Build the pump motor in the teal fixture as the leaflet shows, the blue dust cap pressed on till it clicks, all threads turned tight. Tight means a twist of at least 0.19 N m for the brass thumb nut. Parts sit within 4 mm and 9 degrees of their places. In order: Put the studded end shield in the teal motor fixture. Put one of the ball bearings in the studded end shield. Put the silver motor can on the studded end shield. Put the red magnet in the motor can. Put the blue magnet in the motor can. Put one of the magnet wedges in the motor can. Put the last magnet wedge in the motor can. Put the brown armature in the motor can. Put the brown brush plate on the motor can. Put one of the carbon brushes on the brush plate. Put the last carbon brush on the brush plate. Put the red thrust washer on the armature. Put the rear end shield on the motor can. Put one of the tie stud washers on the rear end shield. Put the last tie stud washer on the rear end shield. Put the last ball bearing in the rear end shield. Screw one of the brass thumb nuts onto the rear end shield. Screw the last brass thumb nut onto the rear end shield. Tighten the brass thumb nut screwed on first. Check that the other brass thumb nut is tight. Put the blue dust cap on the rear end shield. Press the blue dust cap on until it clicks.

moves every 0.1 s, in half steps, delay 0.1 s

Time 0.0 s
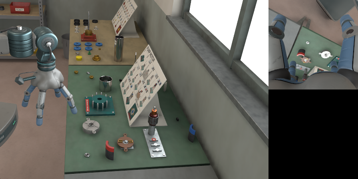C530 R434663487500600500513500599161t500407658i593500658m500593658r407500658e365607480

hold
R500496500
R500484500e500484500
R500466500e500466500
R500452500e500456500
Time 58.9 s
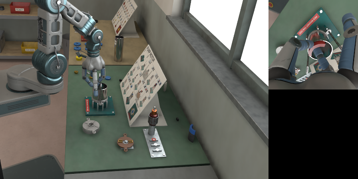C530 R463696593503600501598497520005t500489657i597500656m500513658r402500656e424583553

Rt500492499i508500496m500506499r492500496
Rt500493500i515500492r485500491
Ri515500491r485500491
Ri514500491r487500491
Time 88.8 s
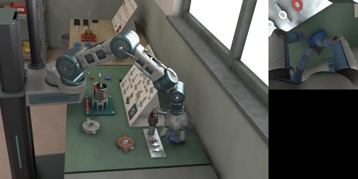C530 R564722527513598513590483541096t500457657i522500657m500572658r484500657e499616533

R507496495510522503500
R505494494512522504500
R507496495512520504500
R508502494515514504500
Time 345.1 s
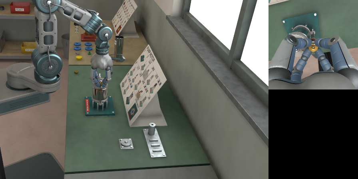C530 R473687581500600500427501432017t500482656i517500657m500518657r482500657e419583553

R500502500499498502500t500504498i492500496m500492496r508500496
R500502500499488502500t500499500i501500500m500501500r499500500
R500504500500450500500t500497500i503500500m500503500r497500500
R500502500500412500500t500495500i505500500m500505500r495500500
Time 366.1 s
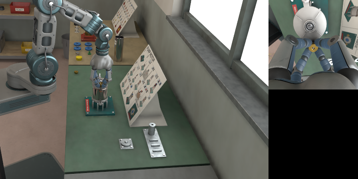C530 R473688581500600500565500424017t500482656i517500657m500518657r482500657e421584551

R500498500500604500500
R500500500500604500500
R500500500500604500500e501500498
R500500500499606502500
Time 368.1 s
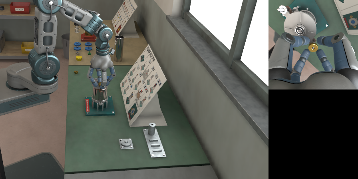C530 R473688581500600500541500409033t500474657i526500657m500526657r474500657e421583552

R500500500500392500500
R500500500500390500500
R500498500500390500500
R500498500500392500500e502504491
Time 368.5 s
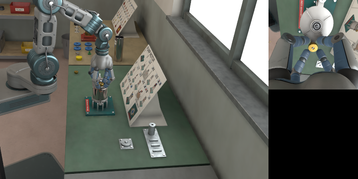C530 R473688581500600500594500466033t500474658i526500657m500526657r474500657e421583551

R500500500500392500500
R498500499499390502500
R500500500500390500500
R500500500500398500500
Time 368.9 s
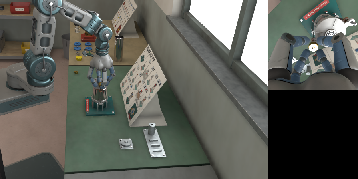C530 R473688581500600500594500535033t500474658i526500657m500526657r474500657e421584550

R498500499500436500500
hold
hold
R500500500500500500500
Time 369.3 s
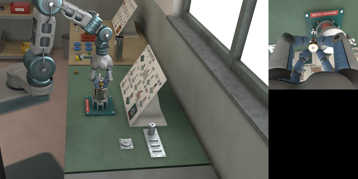C530 R473688581500600500566500575033t500474658i526500657m500526657r474500657e421584550

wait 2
R500500500500502500500t500506499i496500500m500496500r505500500
hold
R500500500500504500500t500505500i496500500m500496500
R500500500500512500500t500504500i496500500m500496500r505500500
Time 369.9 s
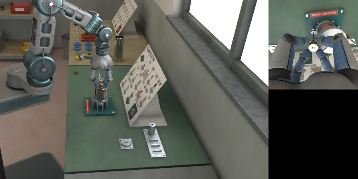C530 R473688581500600500567500575026t500478657i524500657m500523657r477500657e421584550

R500500500500548500500t500499500i496500500m500496500r505500500
R500500500500586500500i496500500m500496500
R502500501500604500500t500504498i495500497m500495497r505500497
R500500500500608500500t500513495i484500492m500484492r516500491
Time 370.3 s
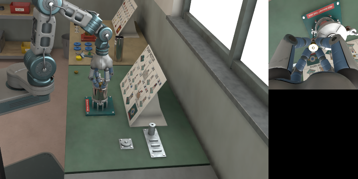C530 R473688581500600500588500548023t500478657i521500658m500521658r480500658e421584550

R500500500500608500500t500519490i474500484m500474484r527500483
R500500500500608500500t500519490i472500483m500472483r528500482e501502498
R500498500500608500500r527500483
R500498500500610500500i474500484
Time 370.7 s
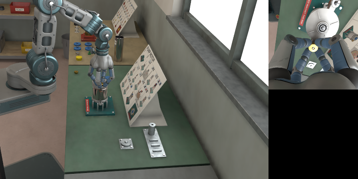C530 R473688581500600500596500471018t500482656i519500656m500518656r482500656e421584551

R502498501500610500500
R500498500500608500500
R500498500500608500500
R500498500500610500500
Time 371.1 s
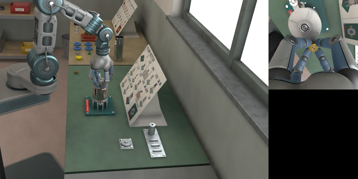C530 R473688581499600500546500411018t500482656i519500656m500518656r482500656e421584551

R500498500498610499500e498500499
R500498500498608499500
R500498500501608498500
R502498501500602500500
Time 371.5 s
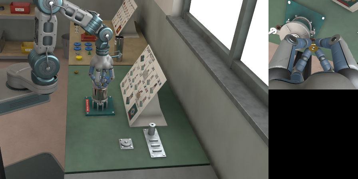C530 R473688581500600500468500405018t500482656i519500656m500518656r482500656e421583552

R500498500500564500500
R500498500500524500500
hold
hold
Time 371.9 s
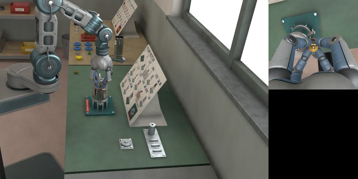C530 R473688581500600500427500432018t500482656i519500656m500518656r482500656e420583552

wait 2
Rt500518490i474501484r526501484
R500496500i474501484r526501484
Ri474501484r526501484
Ri474501484r526501484
Ri474501484r526501484
Ri474502484r526502484
Rt500509496i486501493m500486493r514501493
Rt500499500i501500500m500499500r501500500
Rt500498500i502500500m500502500r498500500
Rt500496500i504500500m500504500r496500500
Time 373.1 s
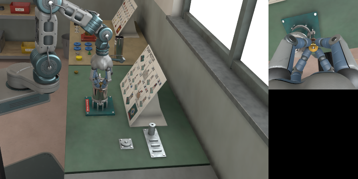C530 R473688581500600500427500432021t500480657i520500657m500520657r481500657e420583552

Rm500503499r497500499
hold
R500500500t500498500i502500500m500502500r498500500
Rm500502501r497500501
Rt500498501i502500501m500502501
Rt500498501m500502501
hold
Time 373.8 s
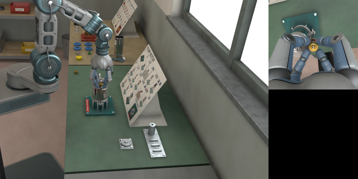C530 R473688581500600500427500432031t500475657i525500657m500525657r475500657e420583552

Ri501500500r499500500
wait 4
R500502500
hold
hold
hold
R500478500
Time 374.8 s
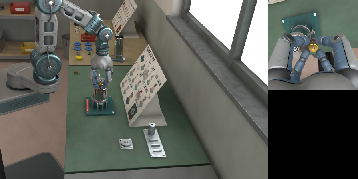C530 R473688581500600500427500432032t500474657i526500657m500525658r474500657e420583552

R499458502
R495454506500494500500
R492462516500486500500
R480472538500470500500
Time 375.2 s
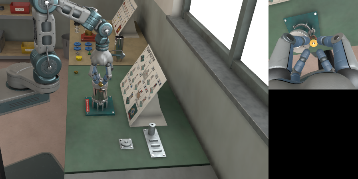C530 R473681581500600500428500430032t500474657i526500657m500525658r474500657e417583551

R466480560500452500500
R456494580499436502500
R451508592499428502500
R450518596500424500500
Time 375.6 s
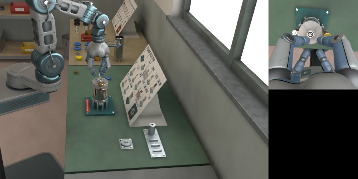C530 R466677593500600500455500411032t500474657i526500657m500525658r474500657e415583551

R450522596500424500500
R451524595502424501500
R453524596502424501500
R454526597502424501500
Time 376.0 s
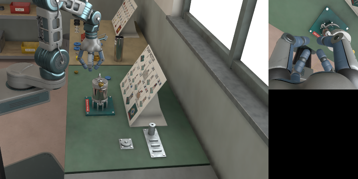C530 R456682613500600499510499400032t500474657i526500657m500525658r474500657e421583560

R456526598502424501500
R457528597502424501500
R459528595503424500500
R459528595503424500500e510518583
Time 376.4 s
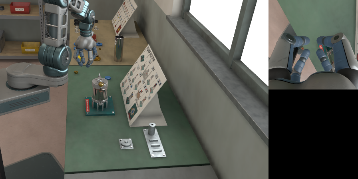C530 R446687634500600499562500421032t500474657i526500657m500525658r474500657e426584577

R457526597500422500500
R457526597500422500500
R458524600502424501500
R459524598502424501500
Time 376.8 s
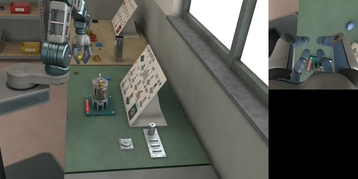C530 R437693655500600499595500468032t500474657i526500657m500525658r474500657e427588597

R461526595503424500500
R464538589503428500500
R468550577503438500500
R480558550502460501500
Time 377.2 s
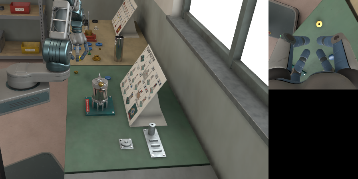C530 R428700676500600499597500523032t500474657i526500657m500525658r474500657e424594616

R491558524500482500500
R498536506501494498500
R500512500
hold
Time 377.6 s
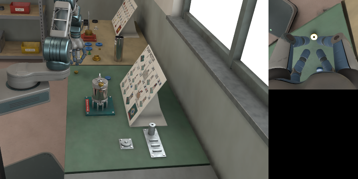C530 R425710683500600499591501541032t500474657i526500657m500525658r474500657e423600627

hold
R502528501t500497500i503500500m500503500r497500500
R500554503e502532523
R500566503
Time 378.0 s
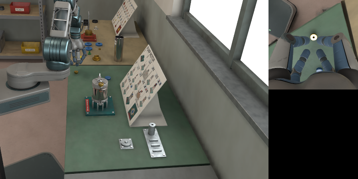C530 R425713683500600500591500541033t500474657i526500657m500526658r474500657e423601628

R502560501502500501500
R500546500
R500530500
R500514500
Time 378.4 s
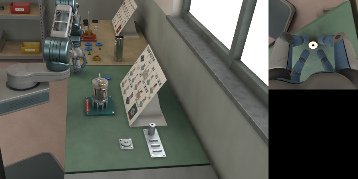C530 R425725683500600500591500541038t500471657i529500657m500528658r471500657e424608634

hold
hold
hold
Rt500505500i495500500m500495500r505500500
hold
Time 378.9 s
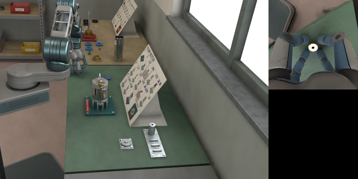C530 R425727683500600500591500541038t500472657i529500657m500528658r471500657e424609634

Rt500505500m500495500
Rt500505500i495500500m500495500r505500500
Rt500505500i495500500m500495500r505500500
Rt500505500m500495500r505500500
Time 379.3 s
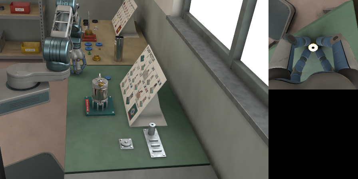C530 R425727683500600500591500541025t500478658i523500657m500522658r477500657e424609634

Rt500503500i495500500m500494500r505500500
Rt500501500i499500500m500498500r501500500
Rt500508496i489500495m500488494r511500495
Rt500516491i478500487m500477486r522500487
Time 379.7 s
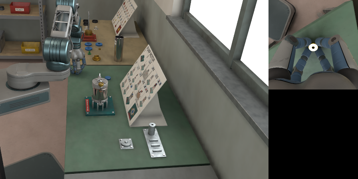C530 R425727683500600500591500541021t500480658i520500658m500520659r480500658e424609634

Rt500520488i471500482m500470480r529500481
Rm500471481r528500482
Rt500518490i473500483r527500483
hold
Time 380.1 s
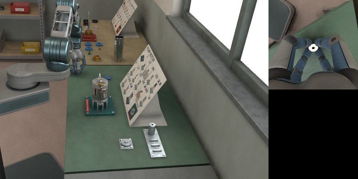C530 R425727683500600500591500541017t500482656i518500657m500518657r482500657e424609634

hold
R500484500
R501468498500498500500
R506448487500488500500
R513432475500476500500
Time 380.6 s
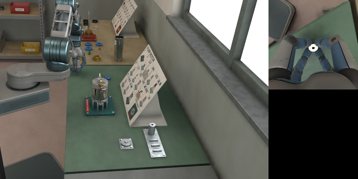C530 R426723683500600500590500543017t500482656i518500657m500518657r482500657e424607633

R528432453500454500500
R540442432500432500500
R546452421498422499500
R547458417497420500500
